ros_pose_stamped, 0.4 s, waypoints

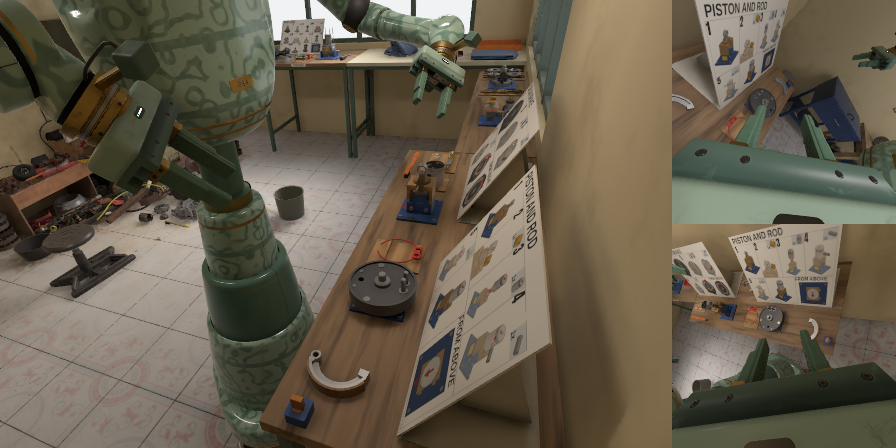R 408 -297 392, 39 56 -74, 61 -75 -25, 44. L 444 223 339, 20 -85 -49, -68 -48 56, 50. Base. Camera 755 -541 582, -51 67 -54, 82 56 -8
right_pose: {position: {x: 0.4077, y: -0.2971, z: 0.3924}, orientation: {x: -0.892, y: -0.270, z: -0.284, w: 0.226}}
right_gripper: {position: 0.0442}
left_pose: {position: {x: 0.4444, y: 0.2234, z: 0.3394}, orientation: {x: 0.817, y: -0.276, z: 0.268, w: 0.430}}
left_gripper: {position: 0.0499}
base: {forward: 0.0000, left: 0.0000, turn_left: 0.000}

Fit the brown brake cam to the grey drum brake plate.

right_pose: {position: {x: 0.4563, y: -0.3062, z: 0.4200}, orientation: {x: -0.972, y: -0.146, z: -0.172, w: 0.066}}
left_pose: {position: {x: 0.4899, y: 0.2284, z: 0.3553}, orientation: {x: 0.921, y: -0.081, z: 0.122, w: 0.362}}
base: {forward: 0.0002, left: 0.0000, turn_left: 0.000}
